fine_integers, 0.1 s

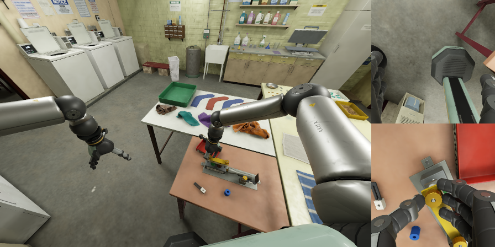R 533 -229 985, 0 0 -100, 64 -77 0, 21, tips 0 -20 145, 23 14 146, 0 19 147, -23 14 146. L 499 285 1131, 0 0 -100, 0 -100 0, 126, tips 0 76 145, 23 -74 147, 0 -74 147, -23 -74 147. Base. Camera 138 -12 1663, 72 -12 -69, -16 -99 0
53282,-22880,98498,-29542,-10613,-5,2125,0,-1958,14524,2303,1394,14574,0,1938,14717,-2303,1397,14574,49857,28461,113138,31408,4,-31,12610,0,7574,14486,2303,-7408,14653,0,-7408,14653,-2303,-7408,14653,0,0,0

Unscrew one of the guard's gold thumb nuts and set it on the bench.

53391,-22935,98518,-30491,-7468,9,2284,0,-2058,14524,2303,1518,14630,0,2038,14717,-2303,1521,14631,49848,28456,113145,31399,4,-37,12610,0,7576,14485,2303,-7410,14652,0,-7410,14652,-2303,-7410,14652,-5,-1,-2
